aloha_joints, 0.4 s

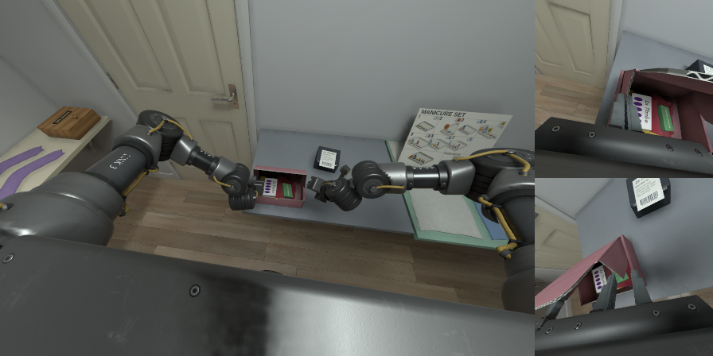R joints 74 32 -110 116 -35 -56 -18, 517 -121 192, 59 24 -77, -10 -93 -36, 26. L joints 74 16 -125 105 -43 -77 -11, 540 131 151, 79 0 -61, 3 -100 3, 2. Torso joints 917. Base. Head 8 56. Camera 120 12 801, 55 8 -83, 14 -99 0
[1.286, 0.272, -2.182, 1.831, -0.757, -1.346, -0.191, 0.02, 1.291, 0.551, -1.928, 2.024, -0.619, -0.974, -0.314, 0.23, 0.917, 0.000, 0.000, 0.000, 0.141, 0.979]

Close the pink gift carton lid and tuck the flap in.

[1.288, 0.273, -2.183, 1.830, -0.753, -1.337, -0.190, 0.00, 1.291, 0.854, -1.816, 1.906, -0.406, -0.179, -0.358, 0.23, 0.917, 0.000, 0.000, 0.000, 0.139, 0.979]
